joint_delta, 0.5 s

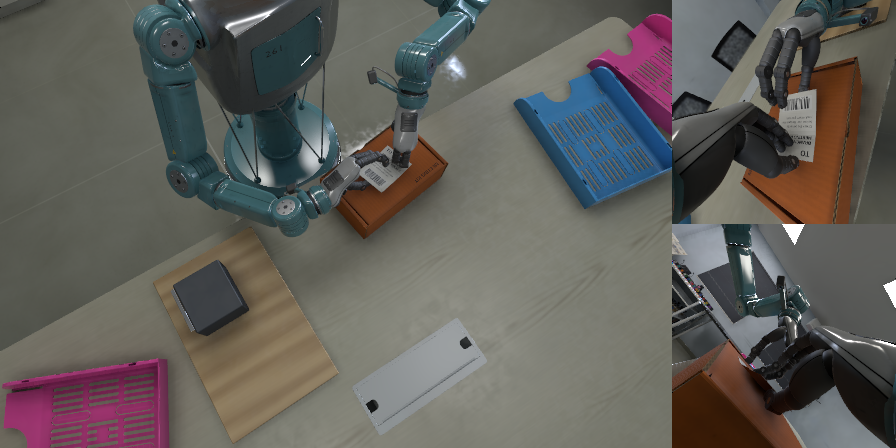R joints 37 24 -23 97 113 -58 -83, 517 -36 865, 25 79 -56, -9 59 80, 47, tips 15 15 123, 21 77 126, 4 78 125. L joints 79 30 -67 114 54 -80 35, 508 46 845, -5 4 -100, -77 64 7, 16, tips 15 -31 124, 21 -62 126, 4 -63 125. Torso joints 182. Base. Camera 798 -385 1744, -26 22 -94, 64 77 0

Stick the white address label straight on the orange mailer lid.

R507513490505506510507516t501485500i500500500m500500500 L498499496496500498498503t500500500i500496501m500500501 B500500500
